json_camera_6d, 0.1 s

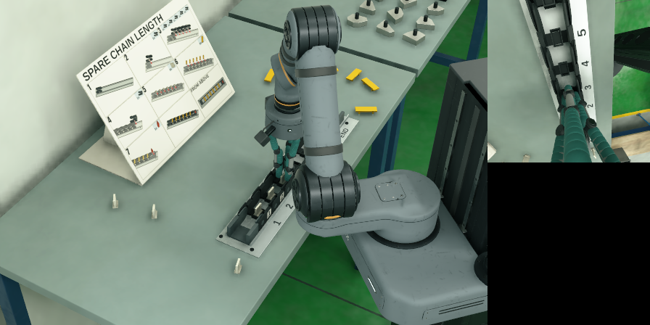R 96 23 1827, -1 74 67, 100 -1 2, 11. Base. Camera 1272, 0 -74 -67
{"arm": {"position": [0.096, 0.023, 1.827], "rotation": [-0.024, -0.669, 0.743, 1.000, -0.011, 0.022], "gripper": 0.011}, "base": [0.000, 0.000, 0.000]}

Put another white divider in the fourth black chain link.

{"arm": {"position": [0.096, 0.017, 1.822], "rotation": [-0.025, -0.668, 0.744, 1.000, -0.012, 0.023], "gripper": 0.021}, "base": [0.000, 0.000, 0.000]}
